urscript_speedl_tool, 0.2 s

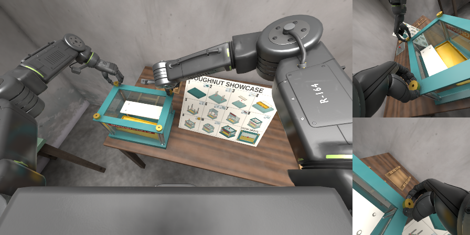R -30 459 423, 0 100 0, 19 0 98, 18, tips 12 23 104, 20 53 105, 5 54 105, -8 36 47, -18 35 43. L -293 460 478, 0 100 0, -100 0 -9, 18, tips 13 -23 105, 20 -54 106, 5 -54 105, -9 -36 47, -18 -35 43. Base. Head 0 58. Camera 670, 0 85 52, 100 0 0

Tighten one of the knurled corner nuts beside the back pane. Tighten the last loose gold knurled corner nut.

speedl(in_tool([0.000, 0.000, 0.000, 0.03, -0.01, -0.98]), a=5) # right
rq_move(240) # right
set_thumb([-0.015, -0.071, 0.020]) # right
set_index([0.009, 0.040, 0.010]) # right
set_middle([0.000, 0.040, 0.015]) # right
set_ring([0.000, 0.000, 0.000]) # right
set_little([0.000, 0.000, 0.000]) # right
speedl(in_tool([0.000, 0.000, 0.000, -0.04, 0.00, -1.02]), a=5) # left
rq_move(203) # left
set_thumb([0.000, 0.061, 0.011]) # left
set_index([0.005, -0.045, 0.010]) # left
set_middle([0.000, -0.021, 0.006]) # left
set_ring([0.000, 0.000, 0.000]) # left
set_little([0.000, 0.000, 0.000]) # left
set_base([0.000, 0.000, 0.00])
set_head([0.00, 0.00])
